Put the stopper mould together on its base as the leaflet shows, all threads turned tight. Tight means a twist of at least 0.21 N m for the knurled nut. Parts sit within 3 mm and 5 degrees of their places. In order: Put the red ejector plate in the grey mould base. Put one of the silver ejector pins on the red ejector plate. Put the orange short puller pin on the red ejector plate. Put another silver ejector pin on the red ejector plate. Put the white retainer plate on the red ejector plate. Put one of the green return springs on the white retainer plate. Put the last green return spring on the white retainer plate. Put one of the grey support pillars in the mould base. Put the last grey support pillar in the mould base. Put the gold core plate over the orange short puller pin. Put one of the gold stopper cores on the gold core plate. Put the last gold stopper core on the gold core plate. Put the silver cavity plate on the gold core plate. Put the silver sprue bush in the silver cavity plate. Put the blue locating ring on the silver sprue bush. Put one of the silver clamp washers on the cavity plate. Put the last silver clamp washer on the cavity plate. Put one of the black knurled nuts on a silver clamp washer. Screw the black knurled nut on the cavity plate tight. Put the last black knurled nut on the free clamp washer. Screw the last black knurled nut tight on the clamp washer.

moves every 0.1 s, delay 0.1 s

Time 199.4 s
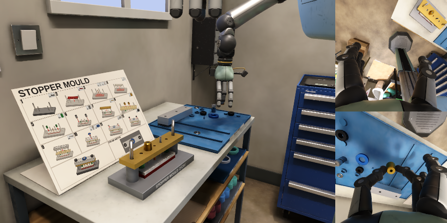C519 R555571508499600497500497400017t500482645i523577645m500516646r477578645e610462539 L511493347500600499516501599126t500576645i523426647m500426647r477426647e543406280

R459492462501486500500e438506497
R461491461501486500500e437502492
R463491461501486500500e439499488
R465492459500485499500
R467491457500485499500
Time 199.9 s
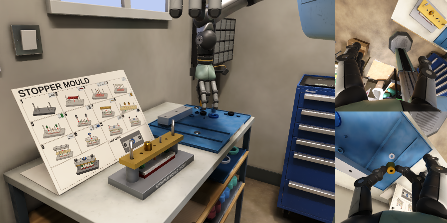C519 R533567488500600499528499404017t500482645i523577645m500516646r477578645e576464534 L510493347500600499516501599126t500576645i523426647m500426647r477426647e543406280

R468491456500486500500
R470491455500486500500
R472491454500486499500e450498467
R473491451499485499500e452492464
R475492451499486500500e457492462
